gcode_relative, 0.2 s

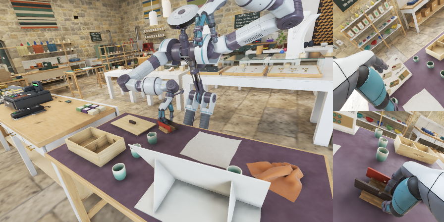R 467 101 886, 3 17 -99, 99 -16 0, 26, tips 22 35 153, 30 81 154, 6 81 155. L 554 475 1398, 0 0 -100, -100 0 0, 119, tips 21 14 152, 30 -130 154, 6 -130 154. Base. Camera 1232 878 1421, -64 -66 -39, -68 73 -11

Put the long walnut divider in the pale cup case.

T1 G91 G1 X0.3 Y0.1 Z-0.3 A0.0 B0.0 C0.0 S25.9
T1 M100 (middle) 0.0 -1.8 0.3
